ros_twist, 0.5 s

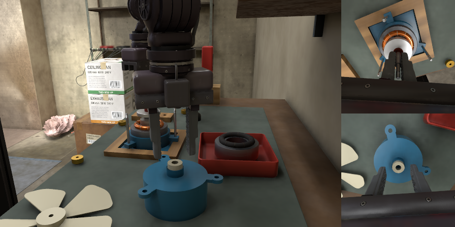R 571 -220 958, 0 1 -100, 92 38 1, 43. L 460 4 980, 0 0 -100, -42 -91 0, 9. Base. Camera 656 -604 1131, -22 93 -29, 98 22 -3

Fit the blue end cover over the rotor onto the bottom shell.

right_twist: {linear: {x: 0.000, y: 0.000, z: 0.000}, angular: {x: 0.00, y: 0.00, z: 0.00}}
right_gripper: {position: 0.043}
left_twist: {linear: {x: -0.001, y: -0.001, z: -0.022}, angular: {x: 0.00, y: 0.00, z: 0.00}}
left_gripper: {position: 0.000}
cmd_vel: {linear: {x: 0.000, y: 0.000}, angular: {z: 0.000}}
